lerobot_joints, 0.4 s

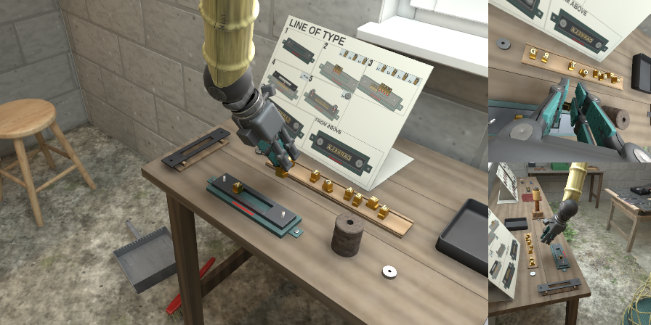R joints 124 26 12 110 59 36 -80, 775 -364 872, 43 -29 -86, -14 -96 25, 15. Torso joints 705. Base. Camera 150 -764 1416, 62 50 -61, 63 -77 0
{"j1.pos": 123.8, "j2.pos": 25.7, "j3.pos": 12.3, "j4.pos": 109.6, "j5.pos": 59.0, "j6.pos": 36.3, "j7.pos": -80.1, "grip.pos": 13, "t1.pos": 705.3, "forward.pos": 0.0, "left.pos": 0.0, "turn_left.pos": 0.0}

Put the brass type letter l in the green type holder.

{"j1.pos": 121.3, "j2.pos": 25.0, "j3.pos": 17.8, "j4.pos": 108.7, "j5.pos": 72.1, "j6.pos": 48.8, "j7.pos": -56.6, "grip.pos": 0, "t1.pos": 704.7, "forward.pos": 0.0, "left.pos": 0.0, "turn_left.pos": 0.0}
